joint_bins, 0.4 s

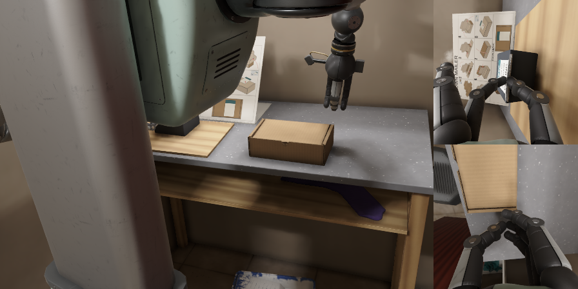R joints 86 10 -103 55 -70 8 123, 652 -69 145, 3 11 -99, 97 22 5, 0, tips 0 -7 144, 23 2 146, 0 8 147, -23 2 146. L joints -32 30 20 101 -20 7 35, 489 442 98, 94 -17 -30, -32 -5 -95, 0, tips 0 9 145, 23 -91 138, 0 -4 147, -23 -94 136. Torso joints 838. Base. Camera -403 -446 594, 71 54 -45, 56 -82 -9

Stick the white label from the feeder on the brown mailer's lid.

128 128 128 128 128 128 128 1 128 128 128 128 128 128 128 128 128 128 128 128 126 132 135 141 124 119 137 0 128 128 128 128 133 131 128 127 128 128 135 132 128 128 128 128
